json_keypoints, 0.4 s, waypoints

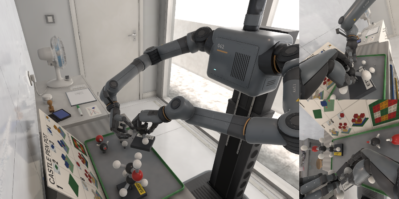R 560 -123 940, -52 83 -20, 61 20 -77, 19, tips 17 29 123, 25 65 124, 6 65 124, -14 43 56. L 512 -73 967, 12 -26 -96, -68 68 -27, 31, tips 16 -22 124, 26 -69 124, 6 -71 125, -14 -43 56. Base. Camera 838 536 1481, -44 -76 -47, -87 49 2
{"right": {"points": [623.0, -221.9, 963.5, 548.2, -126.4, 954.5, 572.0, -118.6, 924.6], "thumb": [16.6, 29.3, 122.9], "index": [25.1, 64.8, 124.4], "middle": [5.6, 64.7, 123.9], "ring": [-13.6, 43.2, 56.1]}, "left": {"points": [498.2, -42.0, 1082.2, 494.8, -56.0, 960.4, 529.4, -91.0, 974.2], "thumb": [16.2, -22.5, 123.6], "index": [25.6, -69.4, 124.5], "middle": [5.6, -70.9, 124.8], "ring": [-13.6, -43.1, 56.2]}, "base": [0.0, 0.0, 0.000]}

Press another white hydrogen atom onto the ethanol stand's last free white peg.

{"right": {"points": [618.8, -217.2, 965.5, 548.7, -120.2, 950.6, 563.1, -115.5, 932.5], "thumb": [19.9, 55.4, 112.9], "index": [24.1, 49.9, 119.4], "middle": [5.6, 51.6, 118.0], "ring": [-13.4, 43.3, 56.1]}, "left": {"points": [496.7, -42.1, 1083.4, 498.7, -61.3, 963.6, 523.0, -85.7, 973.3], "thumb": [19.2, -50.4, 114.6], "index": [24.5, -58.2, 121.7], "middle": [5.6, -57.4, 119.8], "ring": [-13.4, -42.6, 56.3]}, "base": [0.0, 0.0, 0.001]}
